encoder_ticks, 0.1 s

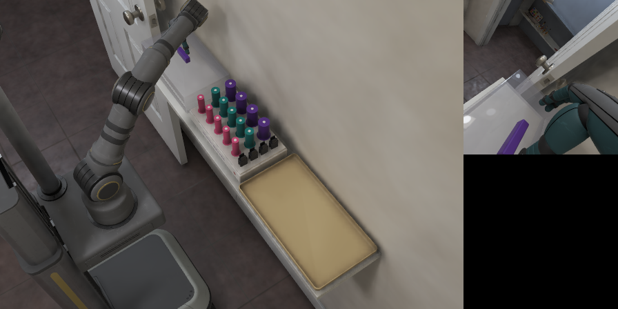R joints -4 34 30 67 18 65 -66, 489 295 149, 0 0 -100, 3 100 0, 79, tips 13 -7 104, 18 85 106, 3 85 106. Torso joints 478. Base. Camera -10 -834 1347, 28 48 -83, 83 -56 -4
1999,2431,2387,2806,2248,2789,1296,79,13,-7,104,18,85,106,3,85,106,478,0,0,2048

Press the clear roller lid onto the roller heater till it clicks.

1997,2433,2387,2805,2247,2787,1297,79,13,-7,104,18,85,105,3,85,106,478,0,-2,2048
